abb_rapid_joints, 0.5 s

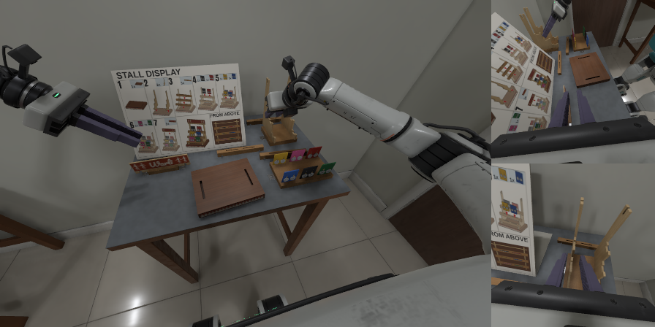R joints 69 45 -59 95 -136 72 45, 678 -261 918, 72 0 -69, 0 -100 0, 32. L joints 76 41 -51 68 -70 94 -62, 558 180 972, -1 -70 -71, -100 1 0, 19. Torso joints 269. Base. Head -14 46. Camera 148 -20 1239, 67 -17 -72, -25 -97 0
T_ROB_R: MoveAbsJ [68.9,44.7,-59.3,94.6,-135.7,72.4,44.6], vmax, fine, tool0;
T_ROB_R: g_MoveTo 31.8;
T_ROB_L: MoveAbsJ [76.0,40.9,-50.7,67.7,-70.3,94.4,-61.6], vmax, fine, tool0;
T_ROB_L: g_MoveTo 19.5;
Set_torso [269.1];
Set_base [0.0,0.0,0.0];
Set_head [-14.2,46.1];

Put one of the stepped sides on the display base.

T_ROB_R: MoveAbsJ [67.3,38.4,-61.2,81.7,-139.1,64.5,41.7], vmax, fine, tool0;
Set_head [-14.3,46.1];
